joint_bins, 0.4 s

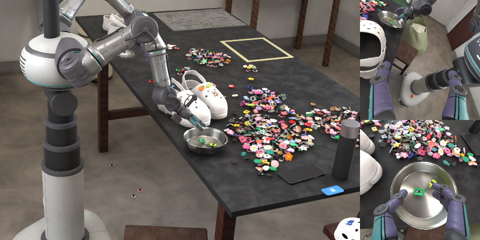R joints 125 -3 -20 117 -22 41 106, 409 -268 83, 73 -8 -68, 4 -99 16, 37, tips 0 -25 96, 8 23 97, -8 24 97. L joints 140 27 12 102 29 -65 -10, 307 97 208, -23 -83 -51, -92 2 39, 83, tips 0 50 96, 8 -49 97, -8 -49 97. Torso joints 256. Camera -382 -1885 1004, 36 82 -45, 92 -38 6

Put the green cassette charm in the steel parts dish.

160 118 121 181 122 149 126 114 128 128 128 128 128 128 128 128 128 129 128 128 128 128 128 129 255 128 128 128 128 128 128 128 128 128 127
